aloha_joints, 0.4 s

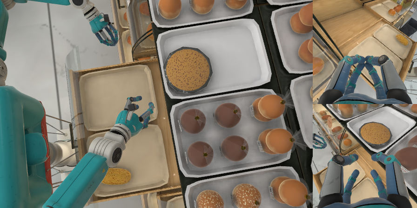R joints 144 28 -130 97 131 -3 158, 517 73 492, 54 59 -60, 29 -80 -52, 44, tips 0 -29 123, 29 0 123, 0 29 123, -28 0 123. L joints 3 84 -12 102 -50 49 -95, 435 406 280, 44 -68 -59, -15 -70 70, 6, tips 0 10 122, 8 0 121, 0 -9 121, -9 0 121. Torso joints 677. Camera 530 -70 1310, 4 17 -98, 99 -17 1
[0.055, 1.458, -0.207, 1.772, -0.880, 0.852, -1.662, 0.05, 0.000, 0.010, 0.122, 0.008, 0.000, 0.121, 0.000, -0.009, 0.121, -0.009, 0.000, 0.121, 2.518, 0.496, -2.275, 1.695, 2.279, -0.053, 2.750, 0.35, 0.000, -0.029, 0.123, 0.029, 0.000, 0.123, 0.000, 0.029, 0.123, -0.028, 0.000, 0.123, 0.677]

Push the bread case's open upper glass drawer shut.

[-0.376, 1.370, -0.026, 1.809, -0.752, 0.755, -1.784, 0.11, 0.000, 0.013, 0.123, 0.014, 0.000, 0.123, 0.000, -0.013, 0.123, -0.013, 0.000, 0.123, 2.520, 0.495, -2.277, 1.696, 2.280, -0.051, 2.751, 0.35, 0.000, -0.029, 0.123, 0.029, 0.000, 0.123, 0.000, 0.029, 0.123, -0.029, 0.000, 0.123, 0.677]
